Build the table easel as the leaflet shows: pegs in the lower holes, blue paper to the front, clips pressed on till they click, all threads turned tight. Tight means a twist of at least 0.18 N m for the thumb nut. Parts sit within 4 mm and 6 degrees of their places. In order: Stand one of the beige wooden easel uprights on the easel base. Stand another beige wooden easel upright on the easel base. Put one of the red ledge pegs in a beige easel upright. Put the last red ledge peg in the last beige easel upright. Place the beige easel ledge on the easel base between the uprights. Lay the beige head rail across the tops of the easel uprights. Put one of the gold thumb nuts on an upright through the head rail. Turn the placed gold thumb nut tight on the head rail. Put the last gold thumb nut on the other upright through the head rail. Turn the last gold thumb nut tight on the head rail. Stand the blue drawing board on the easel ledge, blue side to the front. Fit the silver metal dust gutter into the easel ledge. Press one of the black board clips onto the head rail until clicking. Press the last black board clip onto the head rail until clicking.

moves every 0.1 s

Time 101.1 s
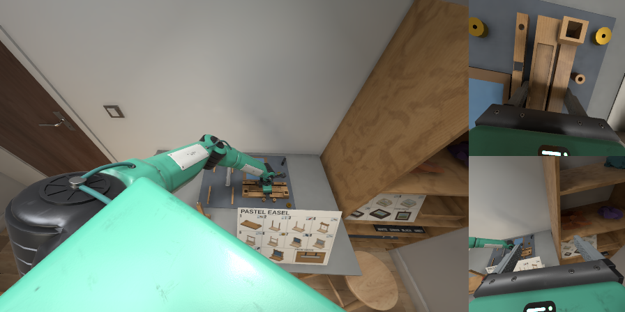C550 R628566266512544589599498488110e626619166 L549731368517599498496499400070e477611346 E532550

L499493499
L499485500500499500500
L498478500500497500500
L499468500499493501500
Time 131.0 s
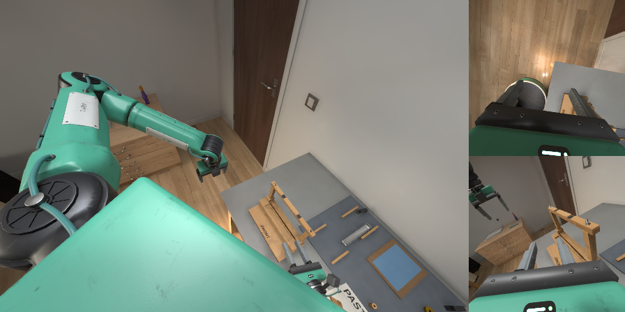C550 R552672288477521595596522518042e581638148 L476659352491599514589502546096e400562353 E532550

R505492497497497502500
R511486494495494503500
R517482491492491504500
R526480488489489504500e534486498
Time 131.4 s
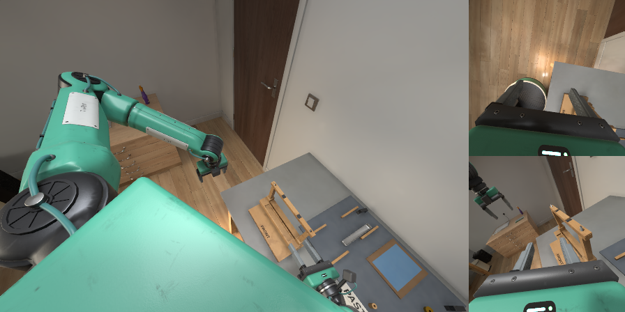C550 R558665286466529589592529525054e583636146 L477659352491599514589502546096e400562353 E532550

R533481486488488504500
R540485484487489504500
R545489482486490504500
R548492480485491502500
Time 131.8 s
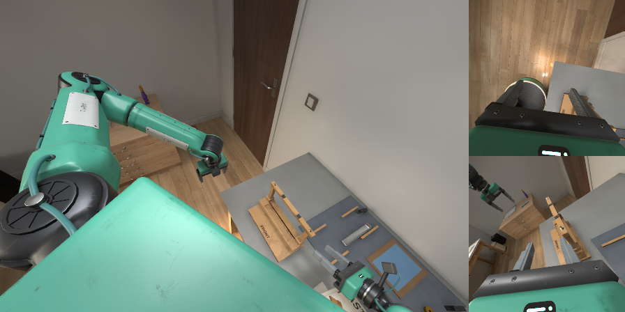C550 R575660279451544575585540533054e607624146 L476659352491599514589502546096e399562353 E532550

R549495480485492501500
R550497481485494501500
R551499481485496500500
R552501481485499499500
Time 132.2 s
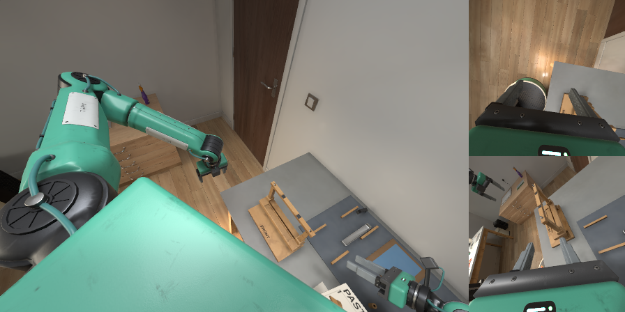C550 R594659272445557561583547531054e624608148 L476659352491599514589502546096e399562353 E532550

R552504481485500498500
R553506480485502497500
R553507481486503497500
R552509481486505496500e511486505
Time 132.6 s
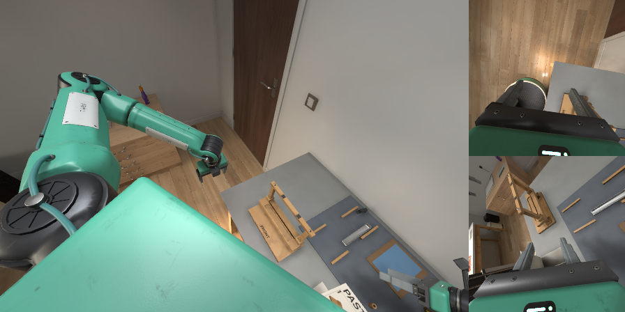C550 R620662263449572546585550516054e632597149 L476659352491599514589502546096e399562353 E532550

R552510481486507496500
R552512482487509496500
R551514482487510495500
R549516483487512495500
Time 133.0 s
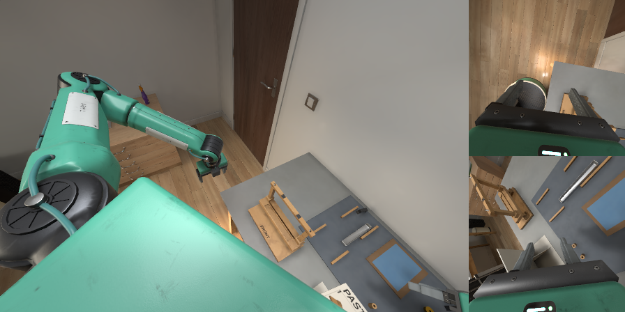C550 R640667256458582538588547497054e635592152 L476659352491599514589502546096e399561353 E532550

R548517484488513495500
R546518484489514495500
R543520484489515495500
R540521486490515496500
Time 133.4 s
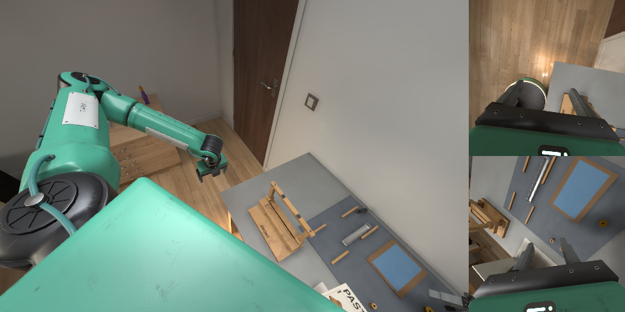C550 R663677249472591529587537468054e637593155 L476659352491599514589502546096e399561353 E532550

R537522487490515496500
R534522488491516496500
R531524489491516496500
R528525490492516496500
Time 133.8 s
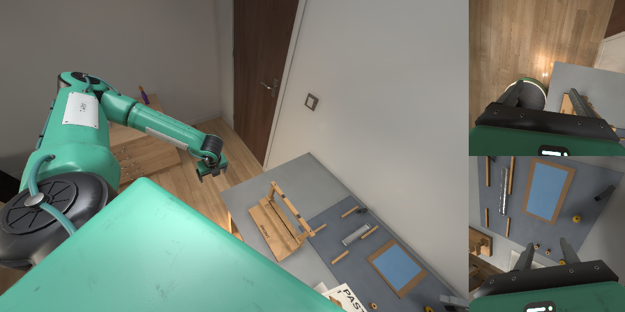C550 R676686244482596523580528447054e637599161 L476659352491599514589502546096e399561353 E532550

R526526491492517496500
R523527492492517496500
R520527493492517496500
R516528493493517497500
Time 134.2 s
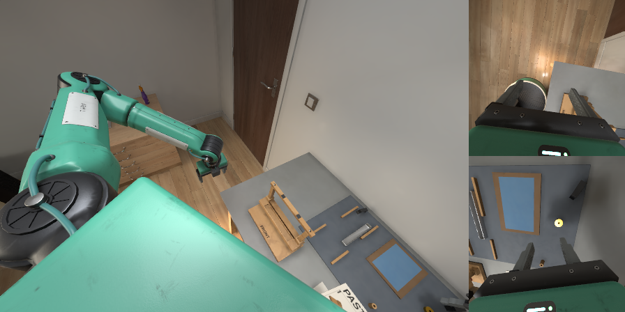C550 R688700240492599513562515423054e636606168 L476659352491599514589502546096e399561353 E532550

R513529494493517497500
R510529495493517497500
R508528496493517497500
R505525497494515498500
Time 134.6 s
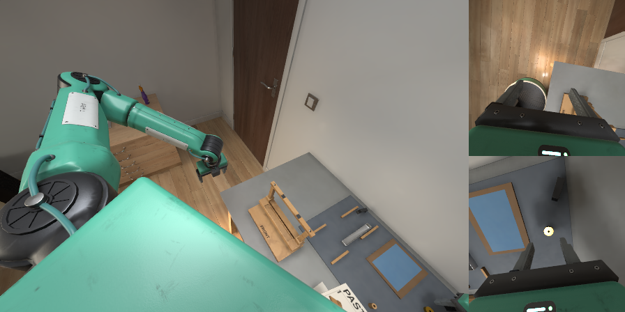C550 R692713238498600504541505409054e635614177 L476659352491599514589502546096e399561353 E532550

R503521498495513498500
R501515498497510498500
R500508498498506499500
R499503498
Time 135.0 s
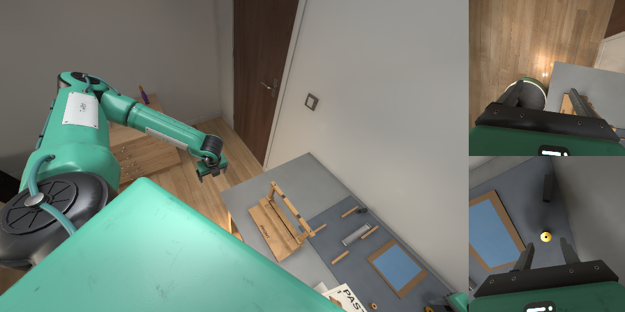C550 R693719238499600500529500404054e633618183 L476659352491599514589502546096e399561353 E532550

hold
R499499500500500499500
hold
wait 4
R498499500
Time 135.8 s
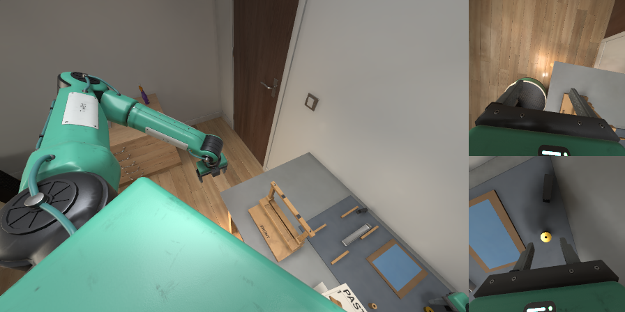C550 R693719238500600500529500404054e633618184 L476659352491599514589502546096e399561353 E532550

hold
hold
hold
hold
Re506493503
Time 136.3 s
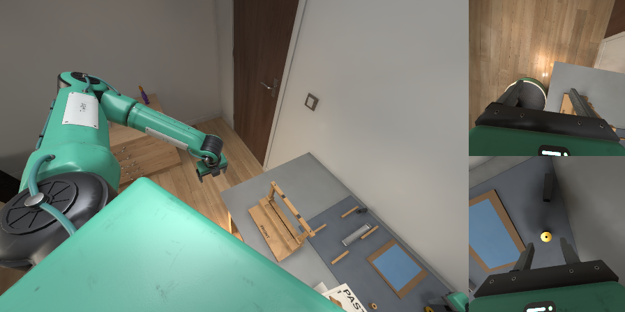C550 R693719238500600500529500404054e633618183 L476659352491599514589502546096e399561353 E532550

R500498499e511486504
Re513483505
Re512484505
Re511485506
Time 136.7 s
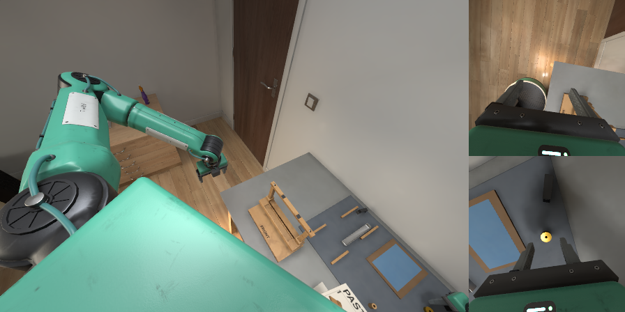C550 R693719238500600500529500404054e638611184 L476659352491599514589502546096e399562353 E532550

Re511486507
R500498500e510486508
Re509487509
Re508487510
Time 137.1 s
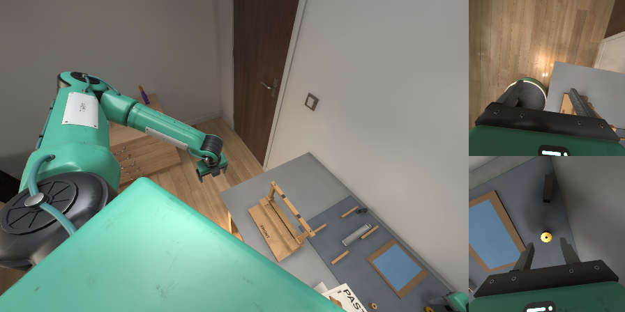C550 R693719238500600500529500404054e642604187 L476659352491599514589502546096e399561353 E532550

Re507487510
R500498499e507488510
Re507488511
Re506488512
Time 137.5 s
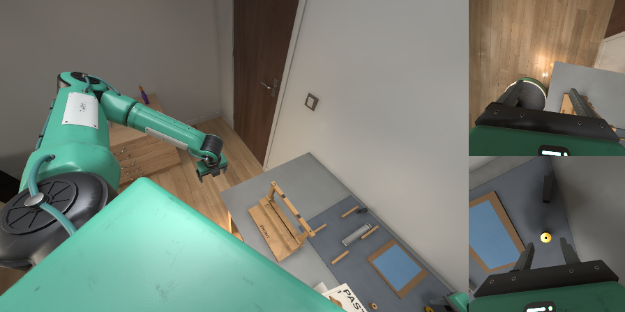C550 R693719238500600500529500404054e646599190 L476659352491599514589502546096e399561353 E532550

Re506489514
Re505490513
R499498500e505491514
Re504491514
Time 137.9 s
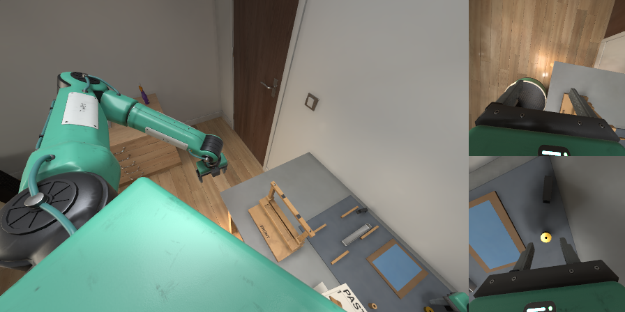C550 R693719238500600500529500404054e648594195 L476659352491599514589502546096e399562353 E532550

hold
hold
hold
hold
R499503499
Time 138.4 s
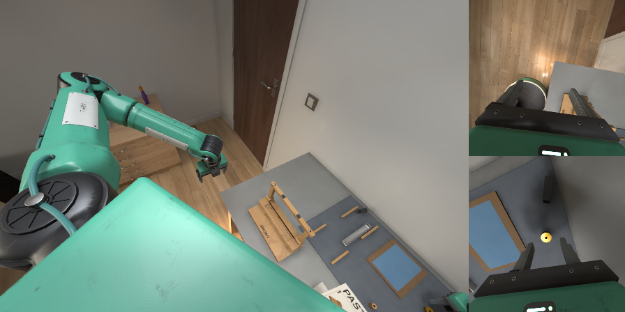C550 R693719238500600500529500404054e649592197 L476659352491599514589502546096e399561353 E532550

R499507500
R497514501
R497519501
R498520500
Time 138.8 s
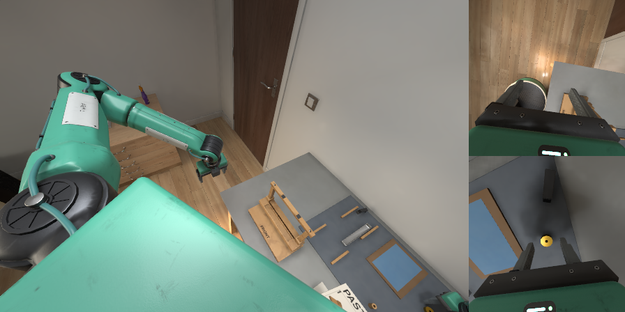C550 R692726238499600500529500404054e647598200 L476659352491599514589502546096e399561353 E532550

R499516500
R499511500
R499507499
hold
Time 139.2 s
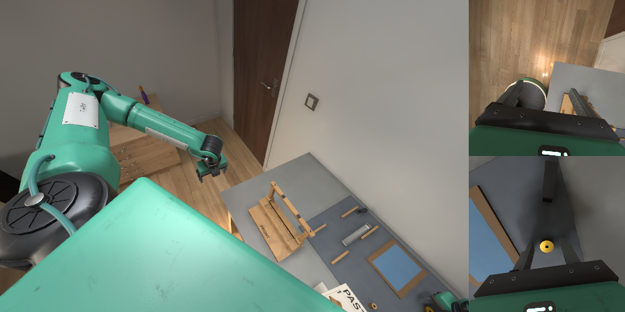C550 R692731238499600500529500404054e644604204 L476659351491599514589502546096e399561353 E532550

hold
hold
R499499500499500500460
R499499500499500500460
R499499500500500500460
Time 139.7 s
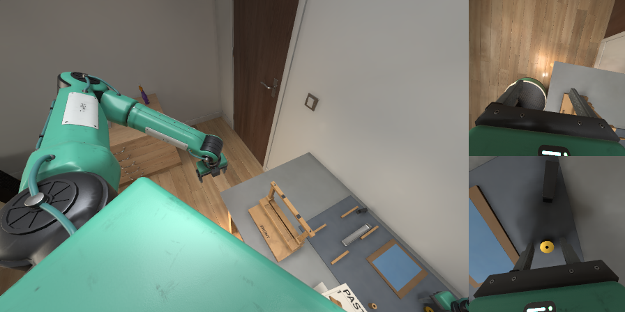C550 R692731238499600499529499404054e643605204 L476659352491599514589502546096e399561353 E532550

R499498499
hold
hold
R499499500500500500460
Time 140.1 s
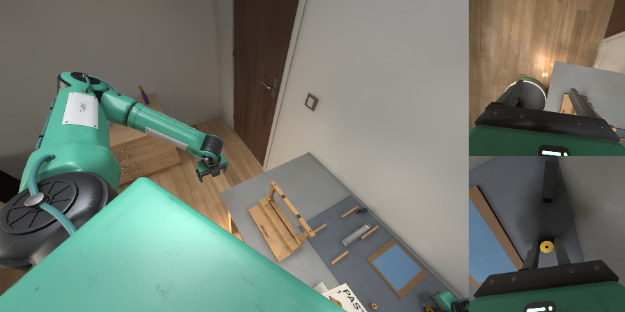C550 R692731238499600499529499404026e643604204 L476659352491599514589502546096e399561353 E532550

R499499500500500500474
hold
hold
R499497499
R499495499
